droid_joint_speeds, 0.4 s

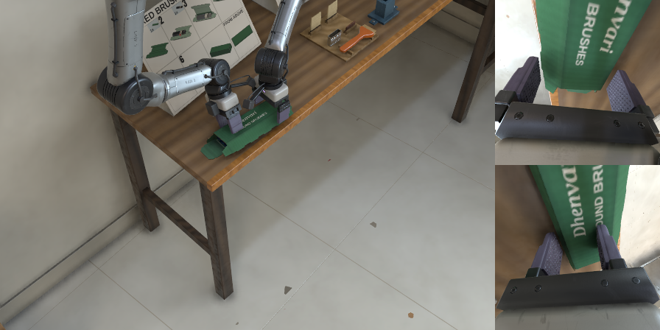R joints 2 19 -103 85 -25 -72 18, 41 -45 42, 37 2 -93, 93 5 37, 50. L joints -24 18 -51 94 -9 -66 -30, 64 86 49, 0 0 -100, -100 -6 0, 94. Torso joints 667. Base. Camera 1086 -693 1378, -52 35 -78, 59 81 -3

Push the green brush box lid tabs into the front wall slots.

[0.00, 0.00, 0.00, 0.00, 0.00, 0.00, 0.00, 0.47, -0.01, -0.06, -0.01, -0.20, -0.06, 0.15, 0.06, 0.31, 0.000, 0.000, 0.000, 0.000]
